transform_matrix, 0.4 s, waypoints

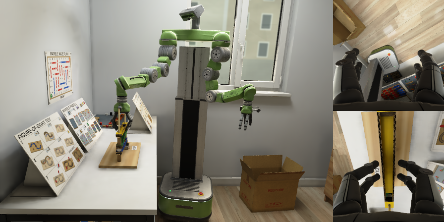R 662 -376 935, 8 2 -100, 17 -99 -1, 42, tips 18 -29 146, 18 29 146, -18 29 147, -18 -29 147. L 246 397 886, 0 0 -100, 91 -41 0, 126, tips 18 74 147, 18 -74 147, -18 -74 147, -18 74 147. Base. Camera 1979 43 1350, -97 -12 -22, -13 99 4
right matrix: 0.983 0.168 0.076 0.662 0.167 -0.986 0.020 -0.376 0.079 -0.006 -0.997 0.935; gripper: 0.042; thumb: 0.018 -0.029 0.146; index: 0.018 0.029 0.146; middle: -0.018 0.029 0.147; ring: -0.018 -0.029 0.147
left matrix: 0.405 0.914 -0.001 0.246 0.914 -0.405 0.001 0.397 0.001 -0.001 -1.000 0.886; gripper: 0.126; thumb: 0.018 0.074 0.147; index: 0.018 -0.074 0.147; middle: -0.018 -0.074 0.147; ring: -0.018 0.074 0.147
base: 0.000 0.000 0.000

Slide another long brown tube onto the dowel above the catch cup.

right matrix: 0.982 0.172 0.076 0.661 0.171 -0.985 0.020 -0.377 0.078 -0.007 -0.997 0.941; gripper: 0.032; thumb: 0.018 -0.023 0.145; index: 0.018 0.021 0.145; middle: -0.018 0.020 0.145; ring: -0.018 -0.021 0.145
left matrix: 0.405 0.914 0.001 0.246 0.914 -0.405 0.001 0.397 0.001 0.000 -1.000 0.886
